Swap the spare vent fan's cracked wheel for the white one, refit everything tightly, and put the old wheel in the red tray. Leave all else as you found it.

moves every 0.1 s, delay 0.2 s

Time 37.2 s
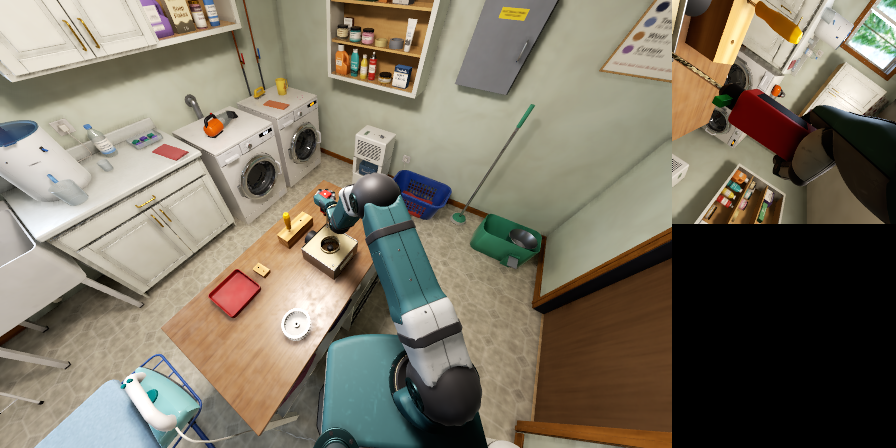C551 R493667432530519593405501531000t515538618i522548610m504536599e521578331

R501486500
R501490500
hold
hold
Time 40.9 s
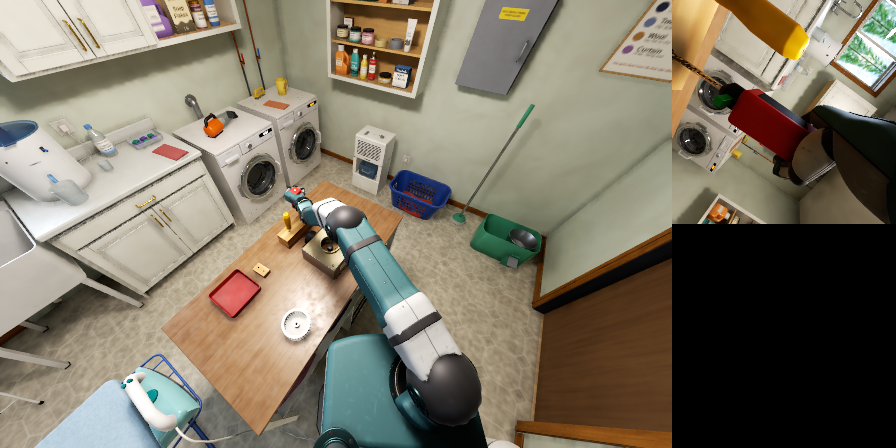C551 R457676447517518597401500517000t515538618i522548610m504536599e508604334

hold
R500509499
R500519499
R500524499
R500522500
R500518499
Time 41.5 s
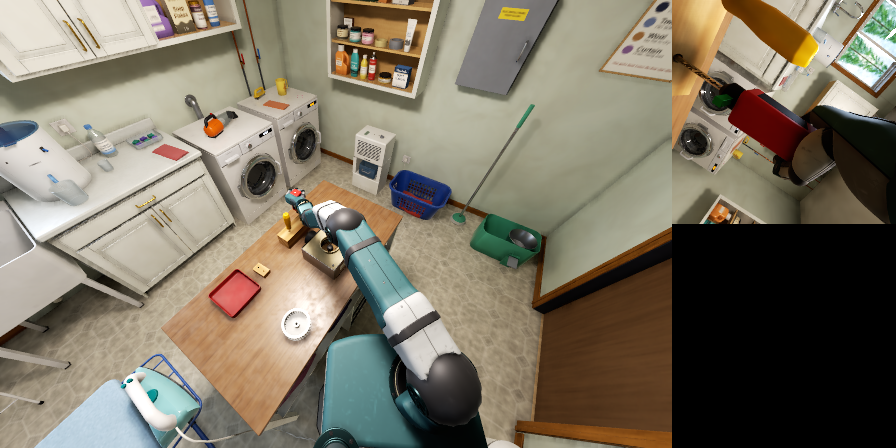C551 R457681447517518597401500517000t515538618i522548610m504536599e507610334

R500512499
R500506499
hold
hold
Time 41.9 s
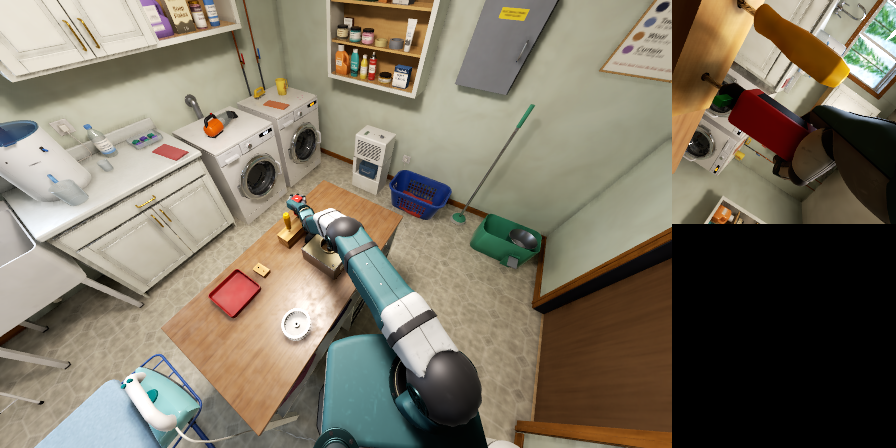C551 R457689447517518597401500517000t515538618i522548610m504536599e507615335

R500501500t502517494i499496498m500495495
R500499500500500500500t501500500i500499500m500499500
R500488500t500498500i500502500m500501500
R500473500t500498500i501504501m500503500
R500460500t499488504i502515508m501519511
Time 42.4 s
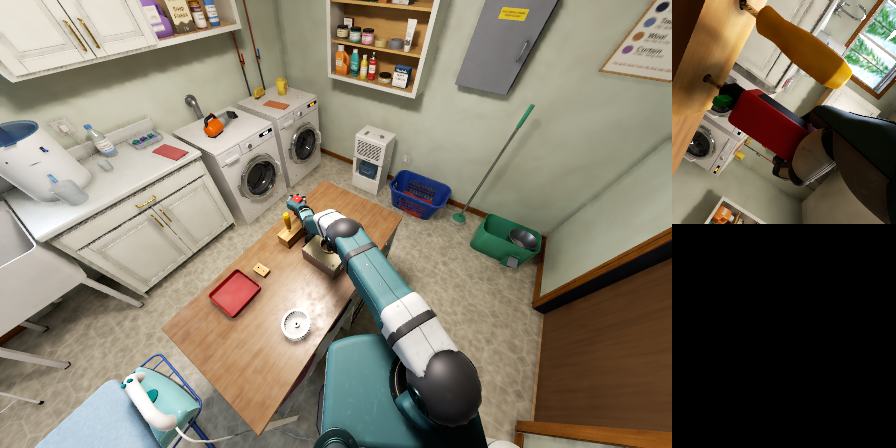C551 R457689447517518597401500517000t515535618i522549610m505537600e507614335

R502457498498500501500t500478505i502525512m501531519
R508466490492502505500t500472505i501532512m500540521
R516482480484504511500t500484502i498521506m499527513
R521498473479507515500t500496501i497508503m499515506
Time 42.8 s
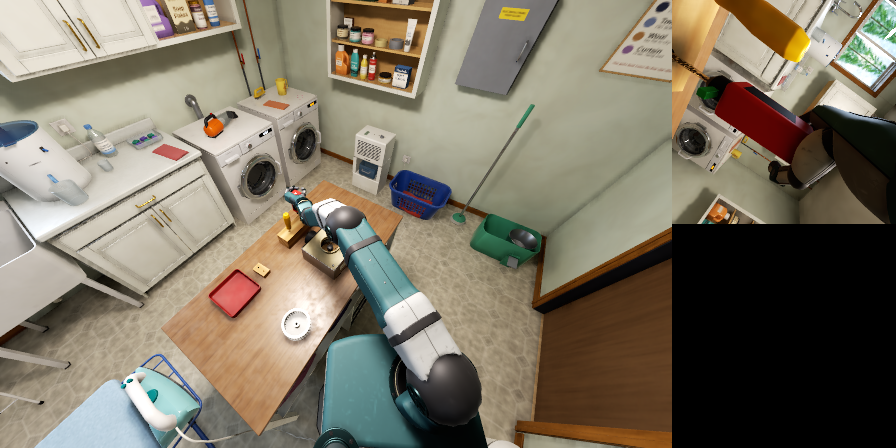C551 R458672446517521596402499517030t515519623i524569621m506560616e508596333

R524509469476509516500i498500501
R525515468475511516500
R526517468475513517500t500501500m500501500
R526517469475514516500
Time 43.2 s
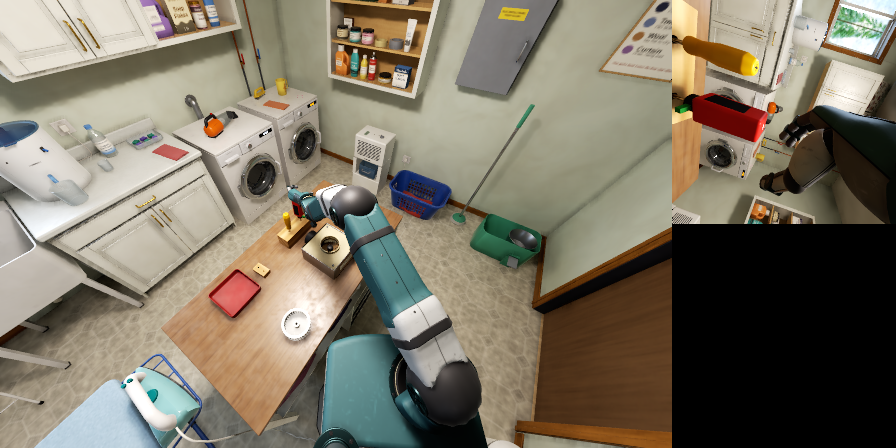C551 R466673433518553583406485531057t515510625i521583626m505582625e512580329

R526517469475516516500m500501500
R525518469476517515500
R525518469477518514500
R525517470478519514500
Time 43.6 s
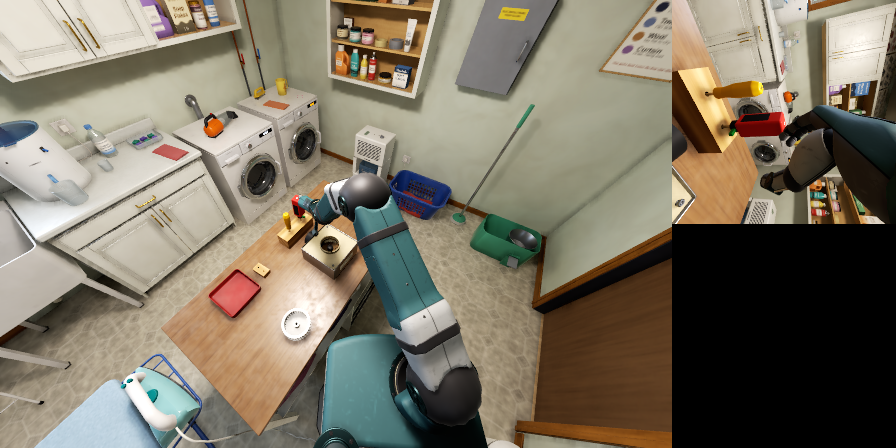C551 R477682418516583554420479557057t515510625i521583626m505583625e517572326

R525517471479520513500
R525517472480521512500
R523516473482520511500
R518512479486516508500
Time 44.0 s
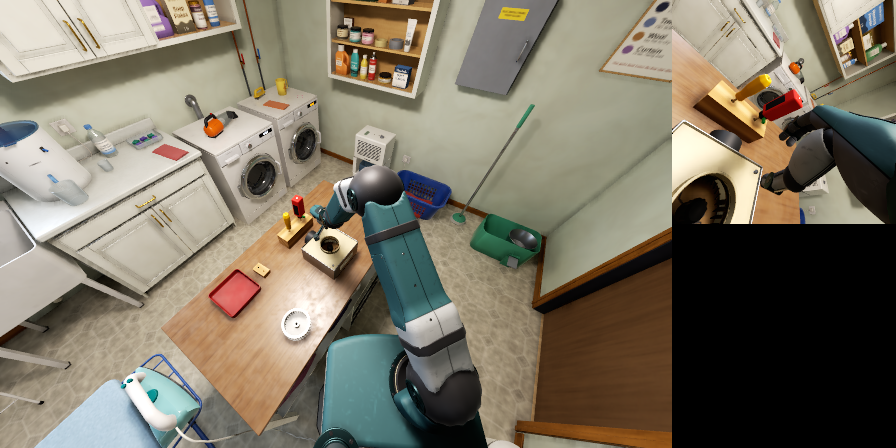C551 R488690404509598520445488583057t515510625i521583626m505583625e521568325

R513509486490512505500
R507505493495506502500
R502501498498502500500
hold
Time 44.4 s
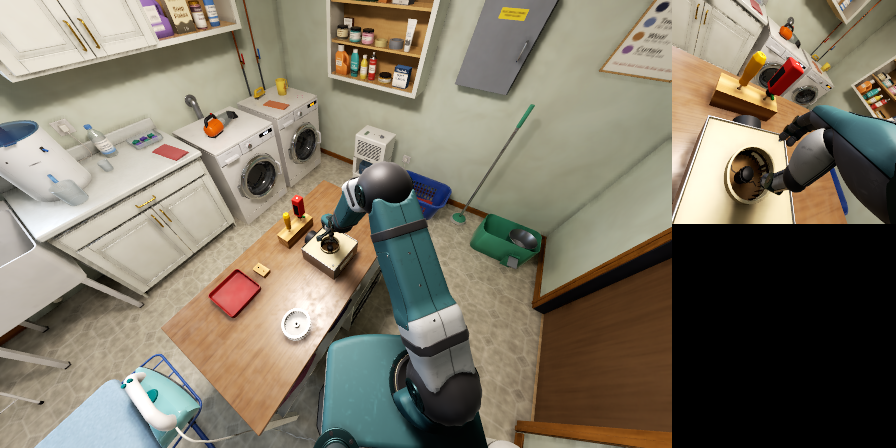C551 R494695395500600501466499594057t515510625i521583626m505583625e523567325

R500500500500500500500
Ri500501500
Rt500497500i500504500m500502500
Rt500491501i501511501m500508501
Rt500483500i502516500m501515501
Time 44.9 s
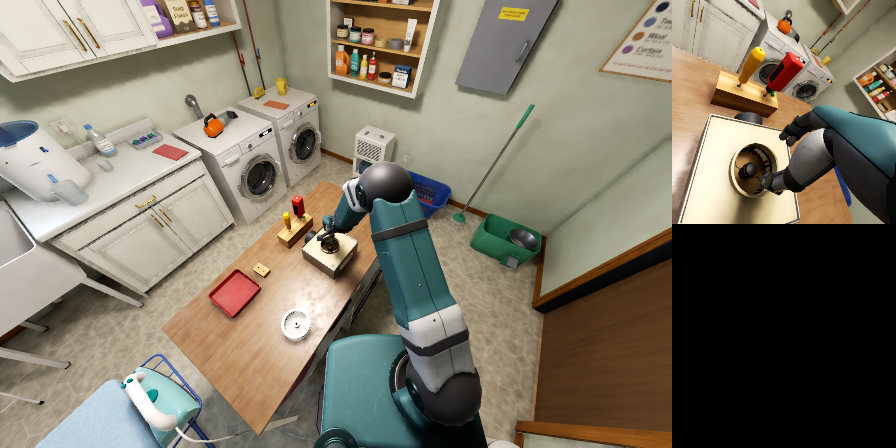C551 R494695395500600500467500594058t515510625i521584626m505583625e523567325

Rt500481498i502515499m502519500
Ri501510498m502516499
Rt500493498i501507498m501509499
hold
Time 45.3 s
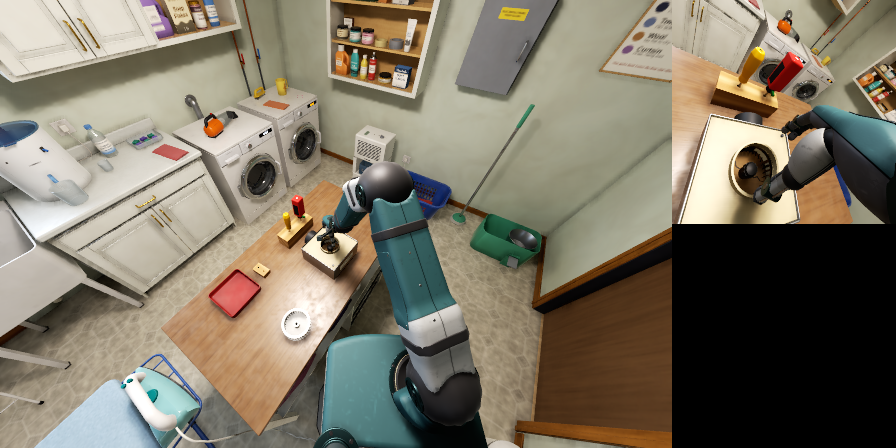C551 R494695395500600500466500594096t515491624i523602625m506603626e523567325

hold
hold
R501509500
R501519500
R501526501
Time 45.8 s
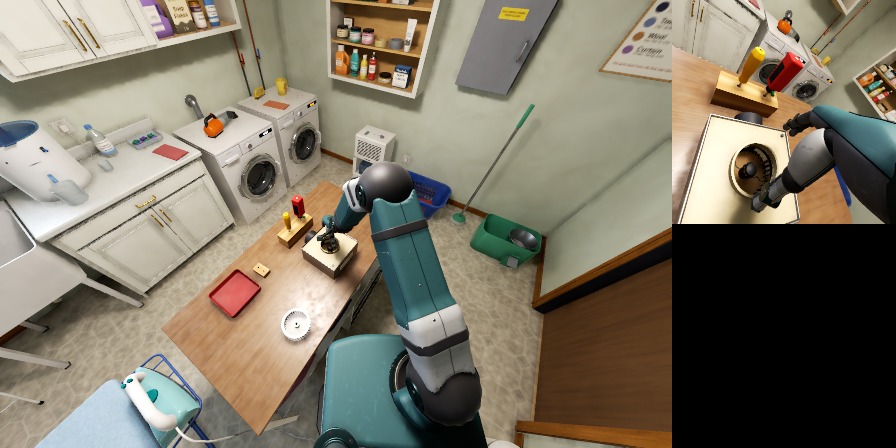C551 R494695395500600500466500594096t515488623i524606624m506606625e523568326

R501529501
R501525500
R501518499
R500513500
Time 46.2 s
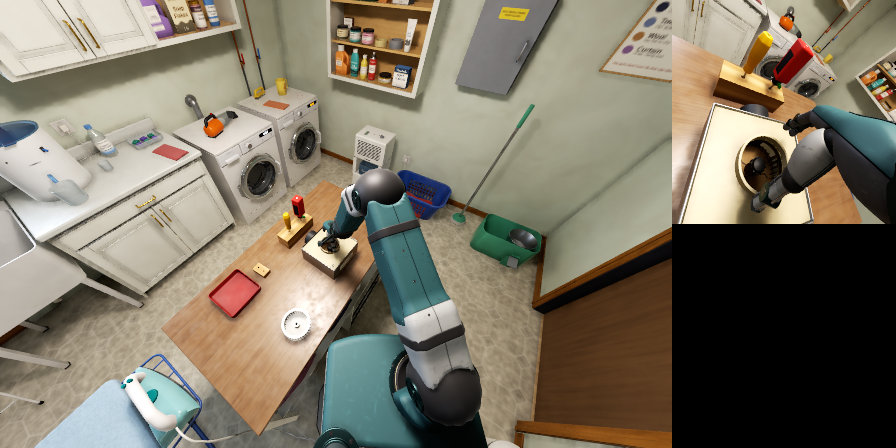C551 R495707395500600500467500594096t515488623i524606624m506606625e521577331

R500510500
R500506500
hold
hold
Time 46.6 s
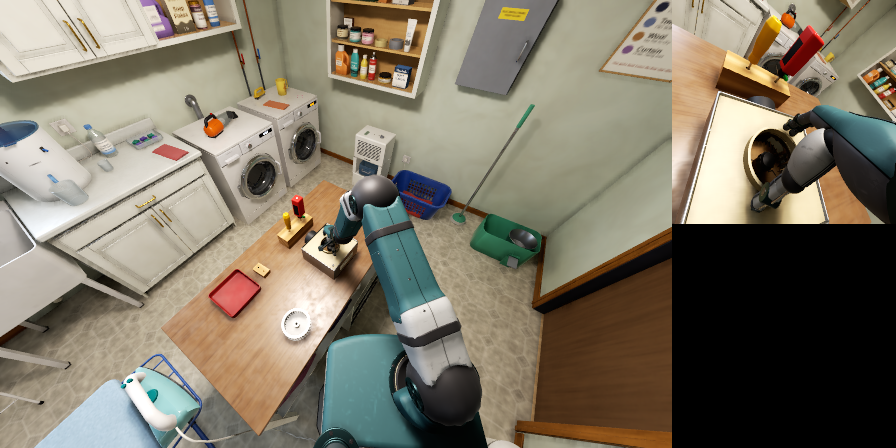C551 R495712395500600500467500594096t515488623i524606624m506606625e521581332

hold
Rt500510501i500490501m500490500
Rm500488500
Rt500509501i500492501m500495500
Rt500507501m500499500
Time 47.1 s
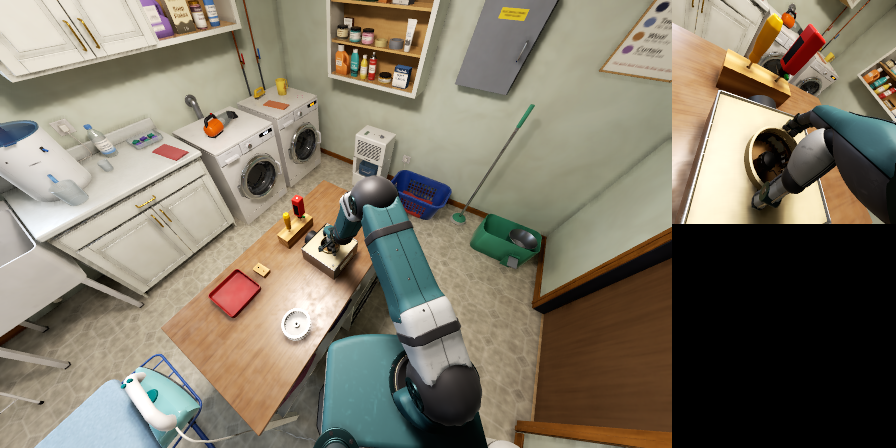C551 R494712395500600500467500594090t515494624i524599625m506599625e521581333

Rt500520502i499490502m500492500
Rt501532501i499483502m500484500
R500499500t502536500i499481502m500482500
R500497500t502536499i499481501
R500495499t502538498i498480501m500482499
R500494499t502541497i498478501m500480498
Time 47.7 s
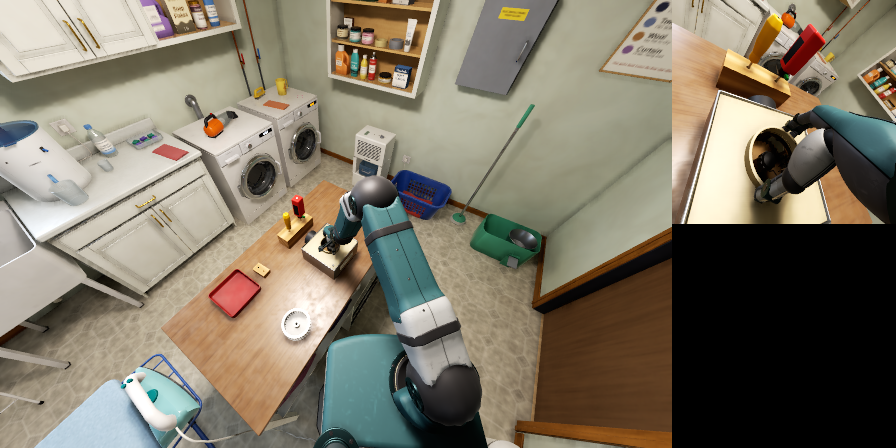C551 R494712395500600500467500594086t515496624i524598625m506598625e521580332

R500494500m500480499
R501495500t502539498i498479501m500481499
R501496500t501537498i498480501m500482499
Rt501536499m500483499
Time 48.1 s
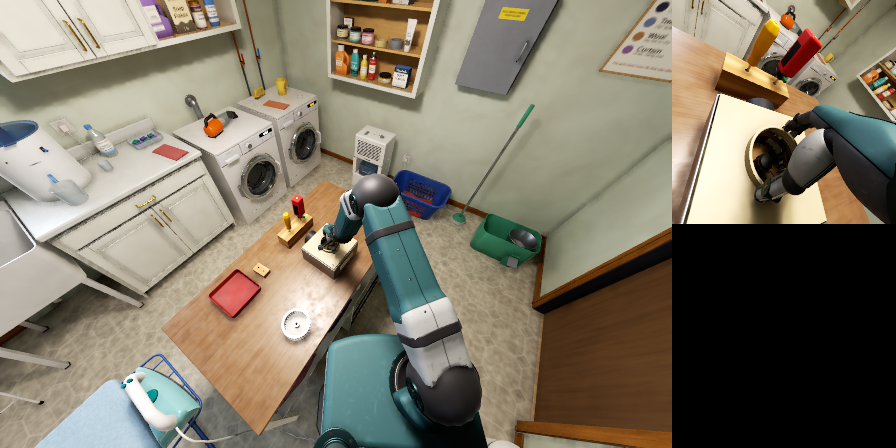C551 R495710395500600500467500594086t515497624i524598625m506598625e521578332

Rt501538498m500482499
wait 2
R500496500
R500492500t502536499m500483499
R500491499t502535499i499481501
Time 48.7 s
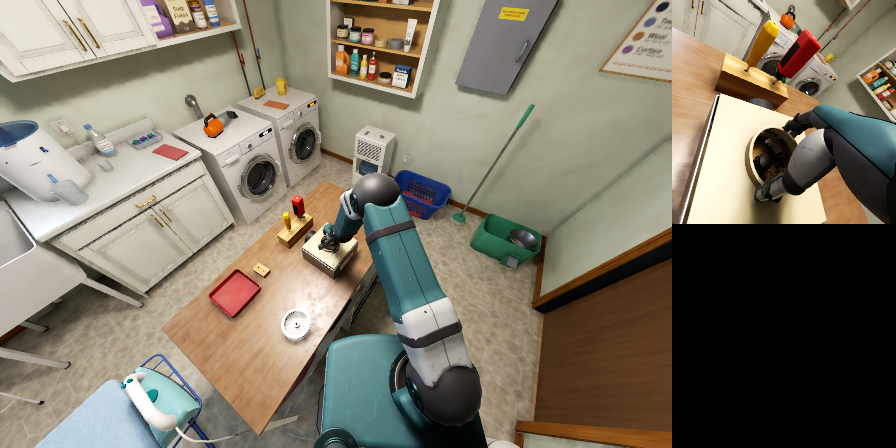C551 R495709395500600500467500594086t515496624i524598625m506598625e521577331

R500491499
R500490500t502537498i499480501m500482499
R500491500
R500495500
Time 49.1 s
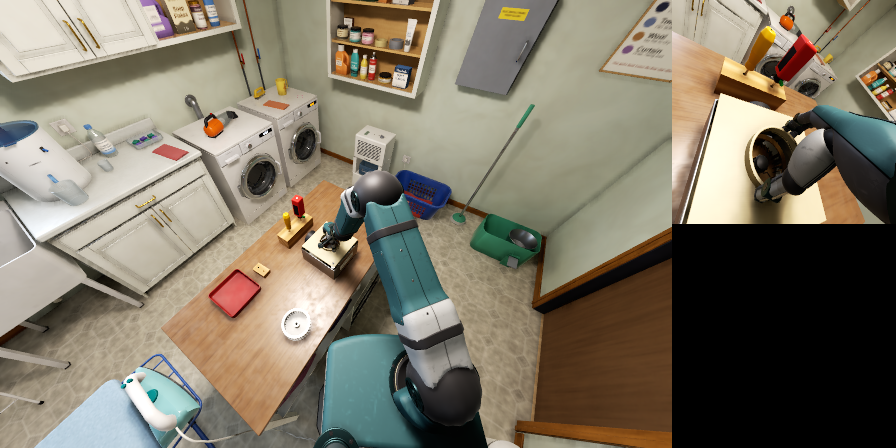C551 R494705395500600500467500594086t515496624i524598625m506598625e522574330

R500498500t502535499i498481501m500483499
Rt502533500i498482502m500484500
Rt502532500i498483502
Rm500485500
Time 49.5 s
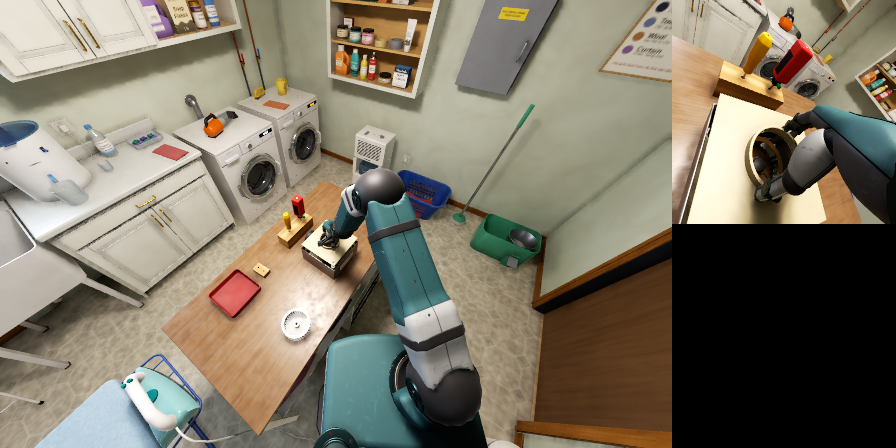C551 R494703395500600500467500594086t515496624i524598625m507598625e522573329

R501499500t501535499i498481501m500483499
R507498507500502500500t502538498i498479501m500481499
R516496515500504500500m500482499
R526497525500505500500t501537499i498481501
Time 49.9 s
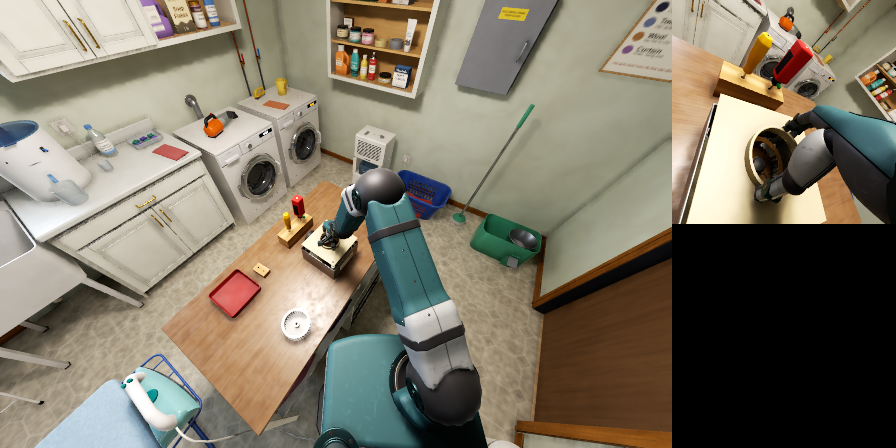C551 R495703395500600500467500594086t515496624i524598625m507598625e523573329

R533498532500507500500t501535499m500483499
R537500536500508500500
R538499537500508500500t501534499i499482501m500484499
R539499537500507499500
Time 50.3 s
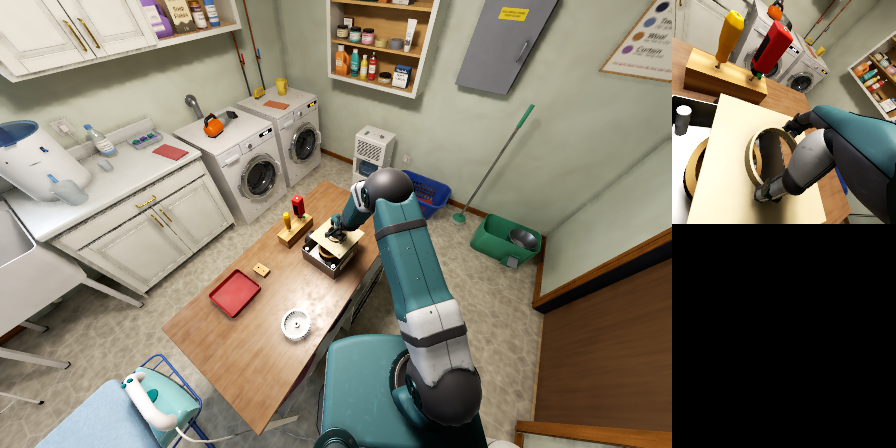C551 R506702407500600499476501597086t515496624i524598625m506598625e530577333

R539499537501507499500t501533500
R539502537501507500500
R538507536501507500500
R534517532500506500500
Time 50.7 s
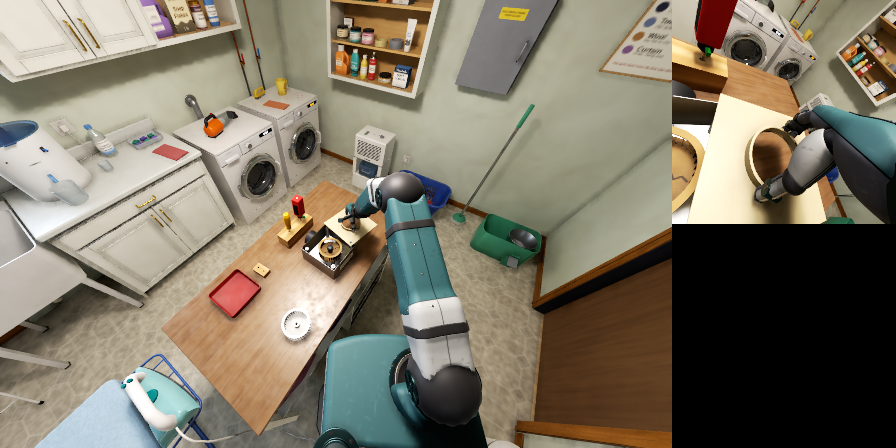C551 R523703423501600499487501599086t515496624i524598625m506598625e538585338

R529529527500505500500t502535500
R521538519
R512543511501501499500
R505538504
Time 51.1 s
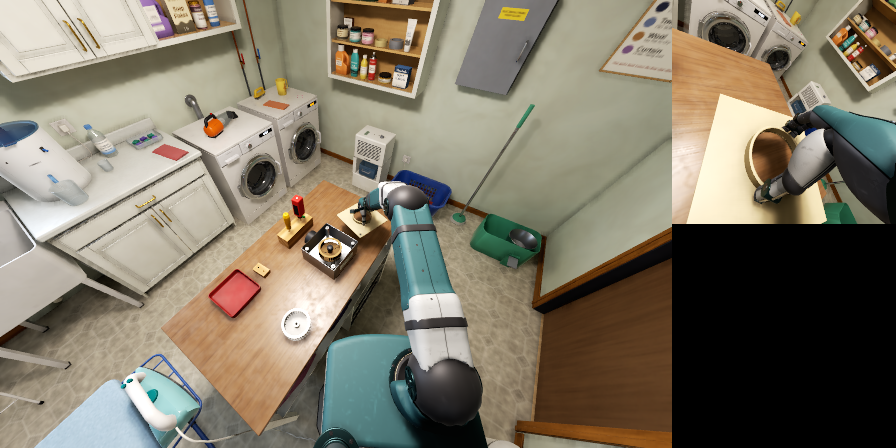C551 R536712436501600498495502600086t515496624i524597625m506598625e544603343

R501529500t502537499i498481502m500483500
R500516500
R500505500
Rt502540498i498479501m500481499
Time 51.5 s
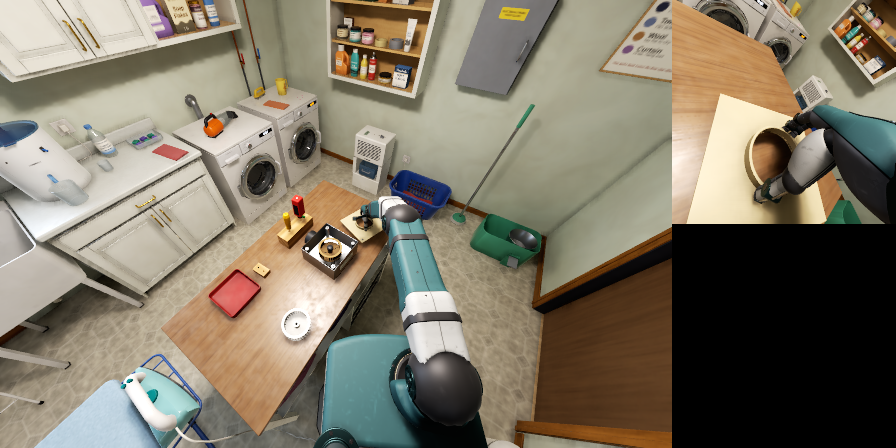C551 R538727438501600498496502600086t515496624i524597625m506598625e544616344

Rt502541497i498478501
Rt502542497m500480498
R500502500
R500506500500501501500
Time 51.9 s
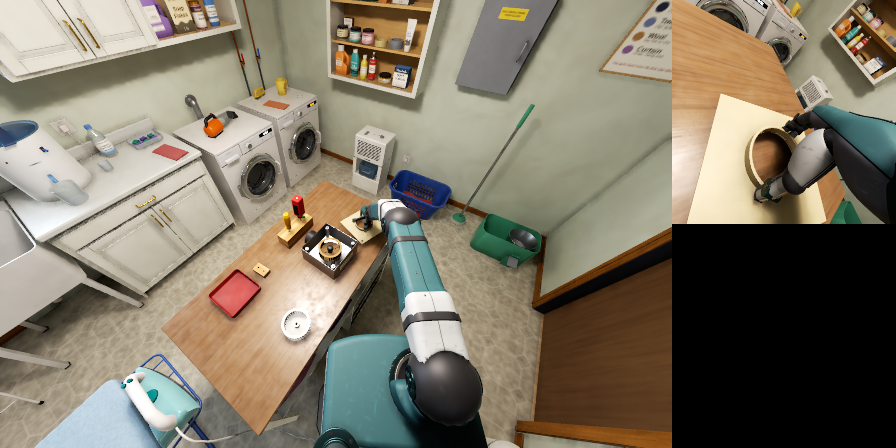C551 R538727438501600499496501600086t515496624i524597625m506598626e544616344

R500508499
R500508500
R500507500
R500506500
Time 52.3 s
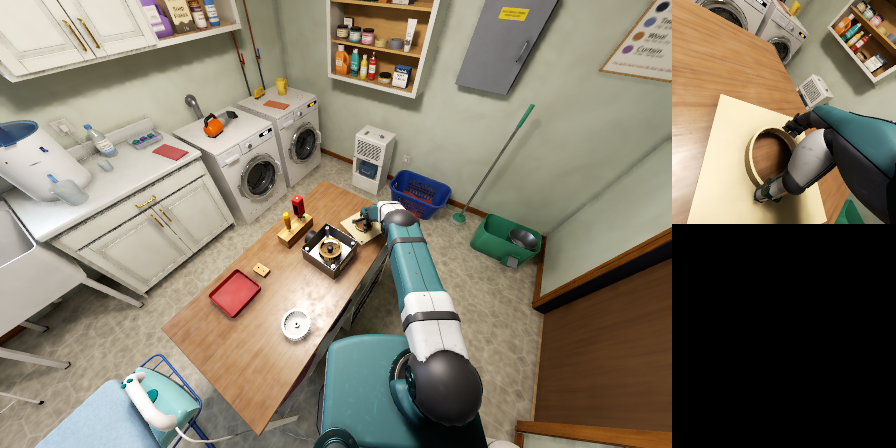C551 R538731438501600499496501600086t515496624i524597625m506598625e544619344

R500504500
R500505499
R500504500
hold
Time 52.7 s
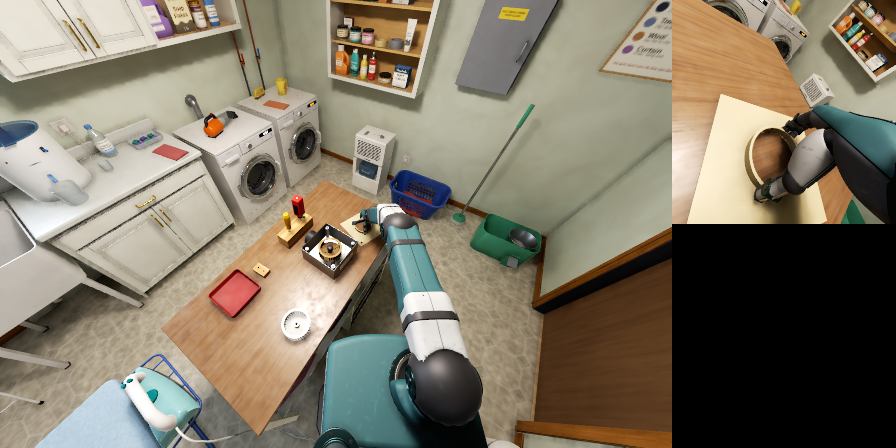C551 R538733438501600499496501600086t515496624i524597625m506598625e544622344

hold
Rt502541498m500481499
hold
Rt501521501i499489501m500490500
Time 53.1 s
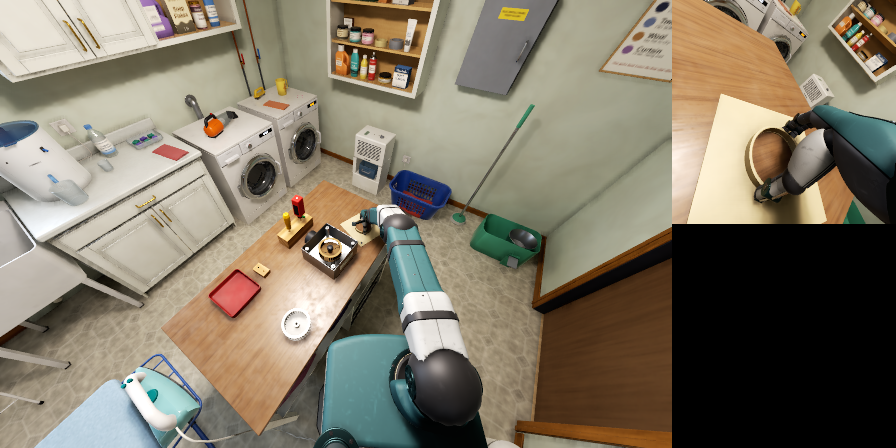C551 R538733439501600500497500600086t515496624i524597625m506598625e544622344

Rt500501500i500500501m500499500
Rt500498500i500502500m500502500
Rt500496500i500504500m500504500
Rt500493499i500504500m500508500
Rt500494499i500506499
Rm500504500
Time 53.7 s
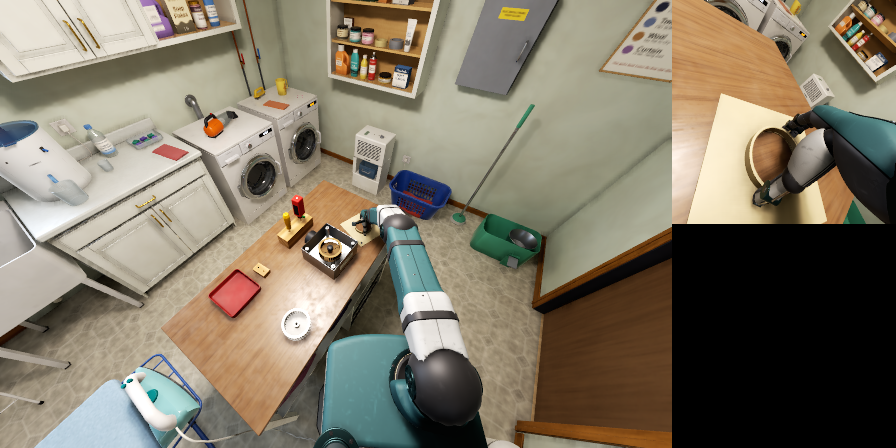C551 R538734438501600499496501600096t515491624i524603625m506603625e544622344

hold
Rt500501500
Ri500499500
R500496500
R500489500
R500482500
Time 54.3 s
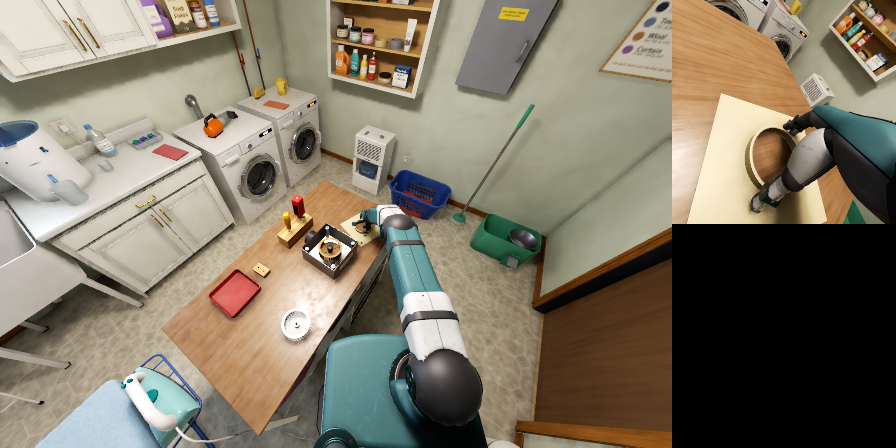C551 R538733438501600499496501600096t515488623i524605624m506607625e544621344

R500477499
R500477499
R500482500
R500489500
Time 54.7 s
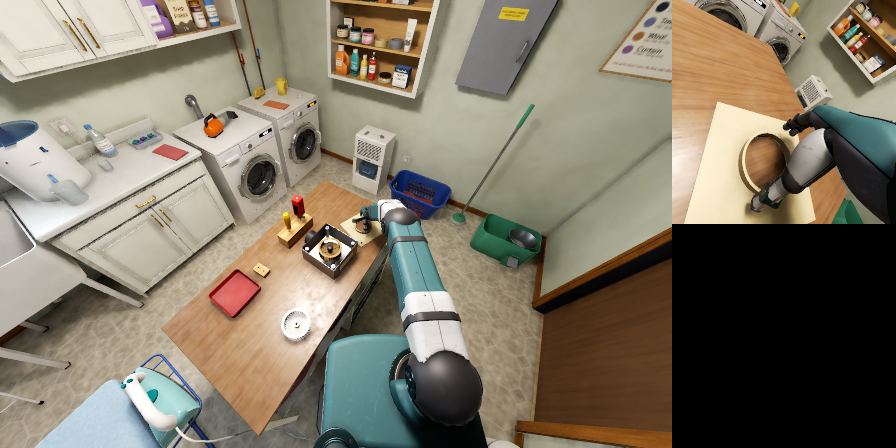C551 R538725438501600500496500600096t515488623i524605624m506607625e544612344

hold
hold
hold
hold
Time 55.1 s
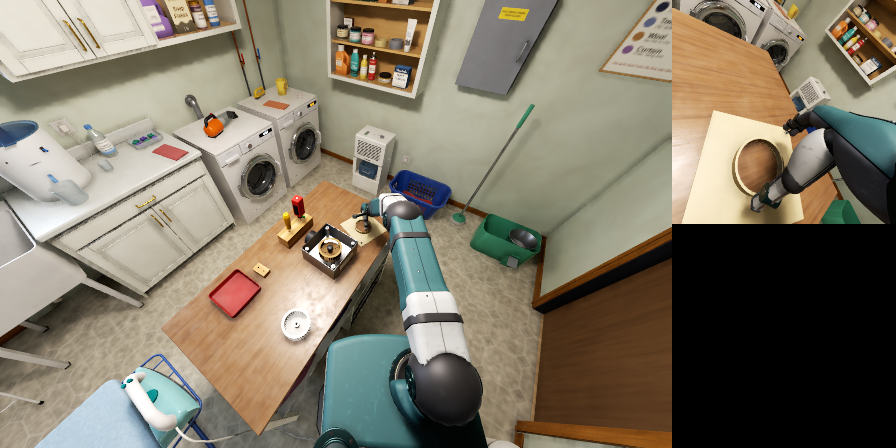C551 R538721438501600499496501600096t515488623i524605624m506607625e544610344

hold
Ri499500500m500494500
Ri496500500m499471496
Ri493500500m499446477
Ri493500500m500447460
Rm500468455
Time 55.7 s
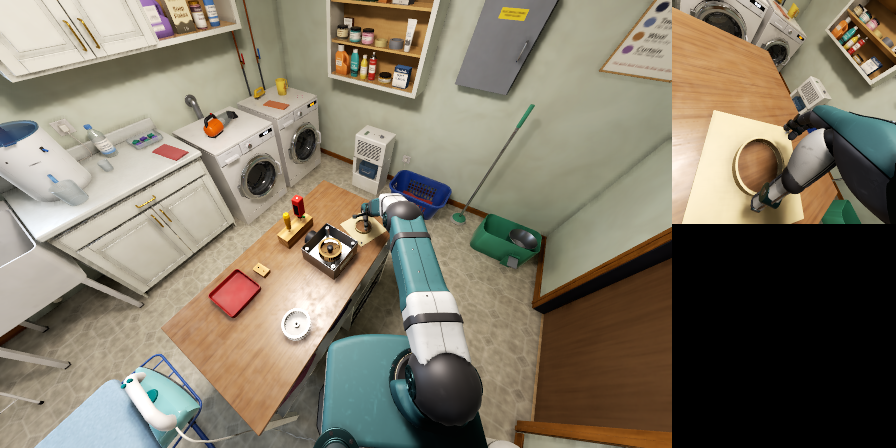C551 R538721438501600499496501600093t515488623i522606624m506588624e544610344

Rm500489475
Ri499500500m501498488
Rm500500495
hold
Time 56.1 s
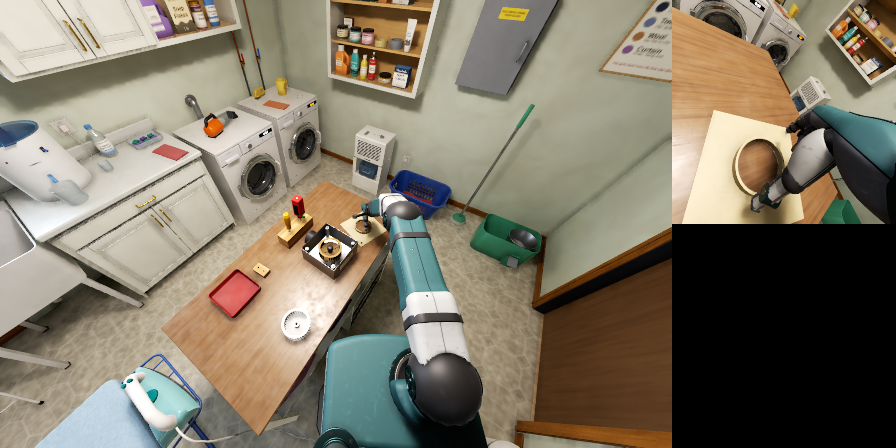C551 R538721438501600499496501600071t515488623i516606624m506544578e544610344

R500496500t500514502i500493502
R500484499t500518502i500489502
R497472496501502502500i500489501
R488466486502506506500t500511500i500488500
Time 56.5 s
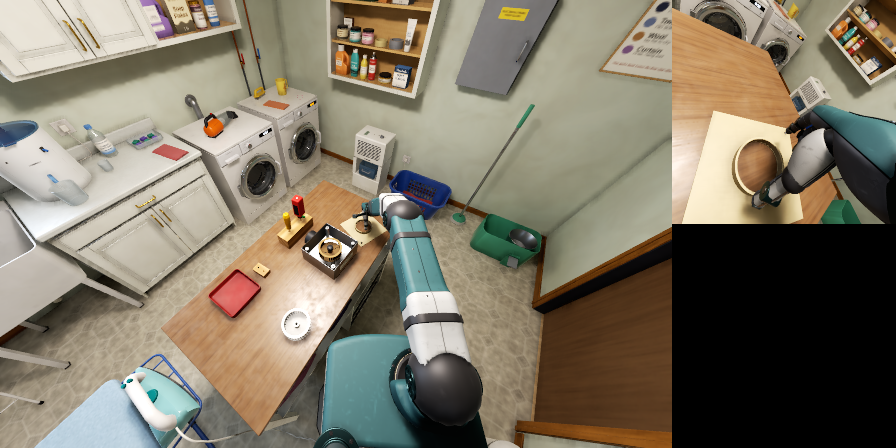C551 R538718438501600499496501600058t515499625i516599626m506544574e544607344

R478469475503510511500t500511500i500490500
R470482466505514515500t500513500i500489500
R465495461505515518500t500511500i500489500
R463500460504515520500t500502500i500489500
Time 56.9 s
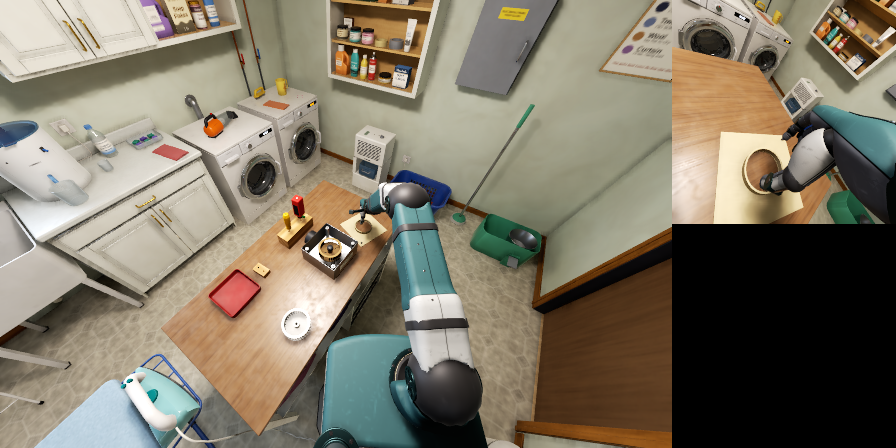C551 R529706429486599506511496599036t515513625i516585626m506544574e541589340

R463502460504514521500t500502500i500495500
R462502460503513521500t500502500i500495500
R462502460502512521500
R463503461502511521500t500505499i500492499
